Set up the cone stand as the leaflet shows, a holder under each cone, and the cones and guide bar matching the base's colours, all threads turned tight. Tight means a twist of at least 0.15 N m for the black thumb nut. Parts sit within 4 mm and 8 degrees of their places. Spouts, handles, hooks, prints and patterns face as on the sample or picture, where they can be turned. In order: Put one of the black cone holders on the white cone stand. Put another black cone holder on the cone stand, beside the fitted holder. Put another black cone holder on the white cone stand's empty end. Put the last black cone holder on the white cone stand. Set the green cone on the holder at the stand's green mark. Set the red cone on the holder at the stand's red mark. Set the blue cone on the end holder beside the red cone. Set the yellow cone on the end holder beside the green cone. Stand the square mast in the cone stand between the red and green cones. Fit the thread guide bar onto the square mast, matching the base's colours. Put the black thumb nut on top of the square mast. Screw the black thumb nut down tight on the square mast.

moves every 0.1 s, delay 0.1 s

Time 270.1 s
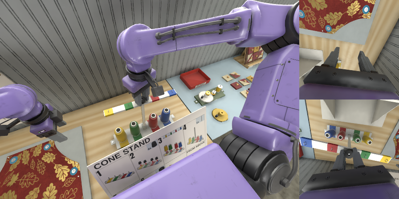C554 R492591316500600500421500439025e576527315 L412617296500600500458500591060e380533225 E475554

R500500500500541501500e498486488
R500500500500543500500
R499500500500544500500e497486488
R499500500500545500500
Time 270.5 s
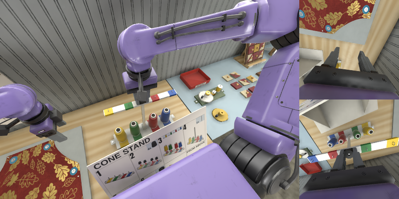C554 R492591316500600500401500483025e575521311 L412617296500600500458500591060e380533224 E475554

R500500500500543501500
R500500500500531501500
hold
R499500500500507500500
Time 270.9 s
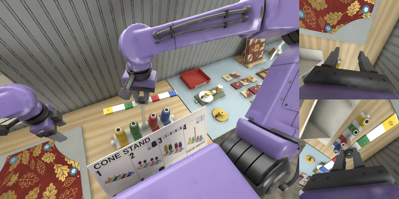C554 R493591316500600500402500521025e574517307 L412617296500600500458500591060e380533224 E475554

hold
hold
R499500500500495500500
R499500500500489500500e502506506
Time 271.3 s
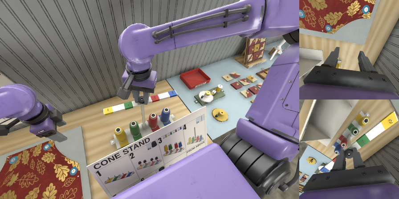C554 R492591316500600500402500521025e573517307 L412617296500600500458500591060e380533224 E475554

R499500500500489500500
R500500500
hold
hold
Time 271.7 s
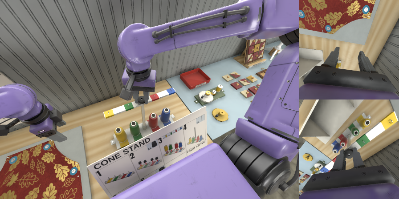C554 R492591316500600500401501512025e574518308 L412617296500600500458500591060e380533224 E475554

hold
R500500500500500500517
hold
hold
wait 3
